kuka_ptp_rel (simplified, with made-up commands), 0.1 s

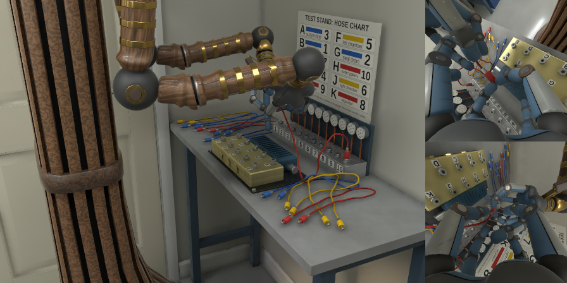R joints 30 -15 -14 115 53 -97 -37, 483 -91 1090, 23 80 -56, 79 19 59, 50, tips 0 -34 179, 35 0 179, 0 35 179, -35 0 179. L joints -3 3 -9 96 46 -100 4, 498 -41 1034, -19 -68 -71, -96 27 1, 0, tips 0 11 162, 115 0 177, 0 -9 160, -115 0 177. Torso joints 678. Camera -202 -1204 1485, 35 86 -38, 92 -39 -3

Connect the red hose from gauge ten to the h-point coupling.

R: PTP_REL {A1 -0.32, A2 -0.01, A3 -0.48, A4 -1.06, A5 -0.28, A6 1.26, A7 -0.40}
R: GRIP(40.9)
R: SET_thumb({thumb_x 0.0, thumb_y 1.2, thumb_z 0.0})
R: SET_index({index_x -1.1, index_y 0.0, index_z 0.0})
L: GRIP(0.0)
